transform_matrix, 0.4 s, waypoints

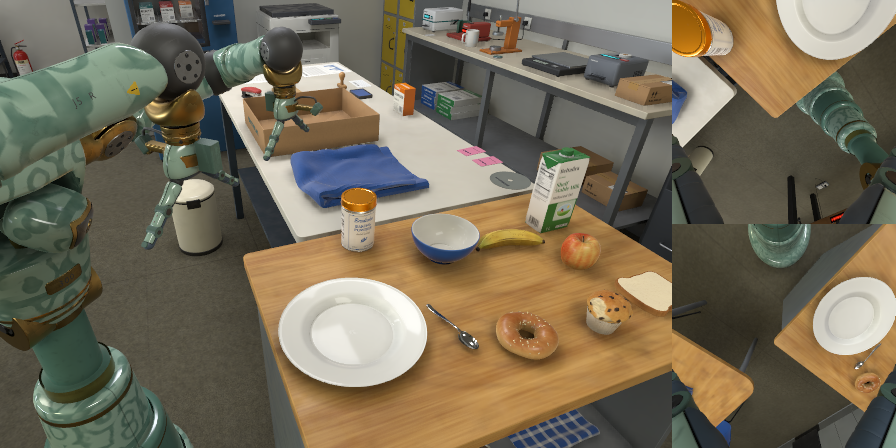R 358 15 1264, 0 0 -100, 0 100 0, 83, tips 0 -73 79, 0 73 80. L 284 345 1208, 0 1 -100, 0 -100 -1, 83, tips 0 73 79, 0 -72 81. Camera 679 -316 1536, -35 77 -54, 91 41 0
right matrix: -1.000 0.000 -0.002 0.358 0.000 1.000 -0.002 0.015 0.002 -0.002 -1.000 1.264; gripper: 0.083; thumb: 0.000 -0.073 0.079; index: 0.000 0.073 0.080
left matrix: 1.000 0.000 0.000 0.284 0.000 -1.000 0.006 0.345 0.000 -0.006 -1.000 1.208; gripper: 0.083; thumb: 0.000 0.073 0.079; index: 0.000 -0.072 0.081

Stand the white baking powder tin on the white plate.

right matrix: -1.000 0.000 -0.001 0.358 0.000 1.000 -0.001 0.014 0.001 -0.001 -1.000 1.264; index: 0.000 0.073 0.079
left matrix: 0.989 0.044 0.140 0.360 -0.015 -0.917 0.400 0.367 0.146 -0.397 -0.906 1.171; index: 0.000 -0.073 0.080
